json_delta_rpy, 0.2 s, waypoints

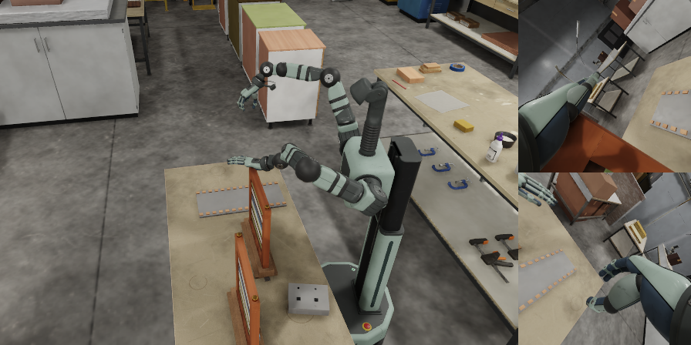R 546 -373 476, 0 0 -100, 94 35 0, 41, tips 12 12 104, 20 66 105, 5 66 105, -8 34 55. L 558 -66 316, 44 -14 -89, -84 28 -46, 25, tips 46 -87 63, 23 -121 81, 4 -129 86, -15 -121 82. Base. Camera 517 1383 1422, -1 -79 -61, -100 0 2

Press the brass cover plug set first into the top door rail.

{"right": {"position": {"x": 0.5, "y": 0.3, "z": 0.3}, "rotation": {"roll": 0.0, "pitch": 0.1, "yaw": 0.0}, "thumb": {"thumb_x": 0.2, "thumb_y": -0.4, "thumb_z": 0.0}, "index": {"index_x": 0.0, "index_y": -0.2, "index_z": 0.0}, "middle": {"middle_x": 0.1, "middle_y": 0.4, "middle_z": 0.1}, "ring": {"ring_x": 0.0, "ring_y": 0.0, "ring_z": -0.6}}, "left": {"position": {"x": 1.0, "y": -1.1, "z": 13.0}, "rotation": {"roll": -0.6, "pitch": -0.5, "yaw": 0.0}, "thumb": {"thumb_x": 0.6, "thumb_y": -0.1, "thumb_z": -1.0}, "index": {"index_x": -0.1, "index_y": 0.0, "index_z": 0.0}, "middle": {"middle_x": 0.0, "middle_y": 0.5, "middle_z": 0.5}, "ring": {"ring_x": -0.1, "ring_y": -0.1, "ring_z": -0.2}}, "base": {"forward": 0.1, "left": 0.1, "turn_left": 0.0}}
